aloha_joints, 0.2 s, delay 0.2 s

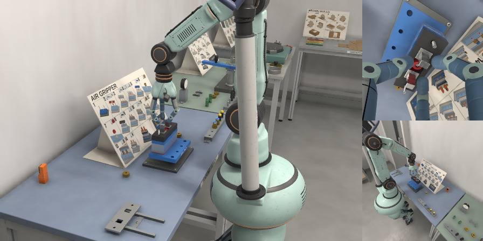R joints 2 -11 134 0 49 0, 278 -8 181, 0 0 -100, 100 -3 0, 29, tips 0 -22 146, 19 11 146, -20 12 147. Torso joints 272. Base. Camera -218 1222 768, 30 -86 -41, -94 -34 3
[0.029, -0.185, 2.339, 0.005, 0.850, -0.007, 0.20, 0.000, -0.022, 0.146, 0.019, 0.011, 0.146, -0.020, 0.012, 0.147, 0.272, 0.000, 0.000, 0.000]

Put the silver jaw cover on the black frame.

[0.037, -0.185, 2.339, 0.008, 0.850, -0.016, 0.21, 0.000, -0.022, 0.147, 0.020, 0.012, 0.146, -0.020, 0.011, 0.147, 0.272, 0.000, 0.044, 0.000]
